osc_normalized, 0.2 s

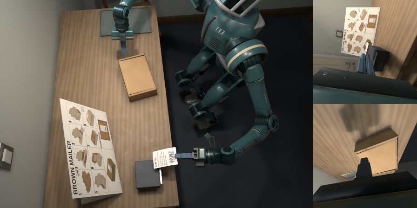R 546 -129 997, 15 37 -92, -96 26 -6, 0. L 485 498 1012, 91 -36 -22, -21 7 -98, 0. Base. Camera 647 688 2083, -13 -39 -91, -94 33 0

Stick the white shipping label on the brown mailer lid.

[0.000, 0.000, 0.000, 0.000, 0.000, 0.000, 0.97, 0.000, -0.295, 0.008, -0.005, 0.003, 0.025, 0.98, 0.000, 0.000, 0.000]
